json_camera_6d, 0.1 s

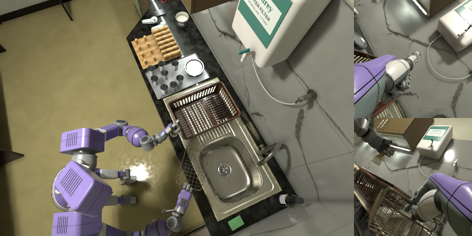R 61 390 1249, 30 -41 86, 28 -83 -49, 0, tips 16 51 120, 24 48 125, 5 38 119, -10 43 56. L 41 79 1201, 97 19 -16, -23 93 -29, 0, tips 65 -95 80, 22 -40 59, 5 -39 58, -12 -37 51. Base. Camera 2293, -2 -35 -94
{"right": {"position": [0.061, 0.390, 1.249], "rotation": [-0.912, -0.386, 0.139, 0.275, -0.827, -0.491], "gripper": 0.000, "thumb": [0.016, 0.051, 0.120], "index": [0.024, 0.048, 0.125], "middle": [0.005, 0.038, 0.119], "ring": [-0.010, 0.043, 0.056]}, "left": {"position": [0.041, 0.079, 1.201], "rotation": [-0.093, -0.316, -0.944, -0.226, 0.930, -0.289], "gripper": 0.000, "thumb": [0.065, -0.095, 0.080], "index": [0.022, -0.040, 0.059], "middle": [0.005, -0.039, 0.058], "ring": [-0.012, -0.037, 0.051]}, "base": [0.000, 0.000, 0.000]}

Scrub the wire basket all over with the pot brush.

{"right": {"position": [0.058, 0.411, 1.267], "rotation": [-0.911, -0.385, 0.147, 0.287, -0.849, -0.444], "gripper": 0.000, "thumb": [0.027, 0.077, 0.103], "index": [0.016, 0.026, 0.113], "middle": [0.004, 0.034, 0.116], "ring": [-0.010, 0.043, 0.056]}, "left": {"position": [0.041, 0.079, 1.201], "rotation": [-0.092, -0.316, -0.944, -0.226, 0.930, -0.289], "gripper": 0.000, "thumb": [0.064, -0.096, 0.080], "index": [0.022, -0.043, 0.057], "middle": [0.005, -0.043, 0.054], "ring": [-0.013, -0.039, 0.049]}, "base": [0.000, 0.000, 0.000]}
